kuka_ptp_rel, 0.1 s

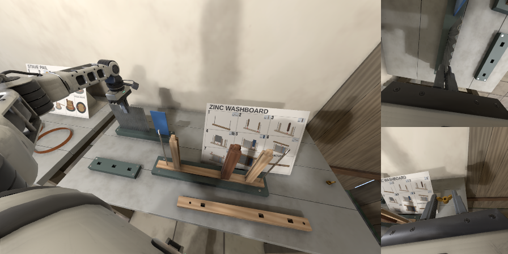R joints 96 96 -104 102 -47 25 -51, 496 -430 332, 82 39 -41, 43 -90 0, 35. L joints 75 66 -80 58 87 -83 -86, 464 550 184, 0 0 -100, -97 -22 0, 5. Torso joints 467. Base. Head 24 45. Camera 115 33 583, 65 29 -70, 41 -91 0

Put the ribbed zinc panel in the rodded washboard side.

R: PTP_REL {A1 -0.02, A2 -0.06, A3 0.00, A4 -0.03, A5 -0.05, A6 -0.02, A7 0.06}
R: GRIP(25.0)
L: PTP_REL {A1 1.08, A2 0.20, A3 0.46, A4 0.34, A5 -0.36, A6 -1.52, A7 0.13}
L: GRIP(1.1)
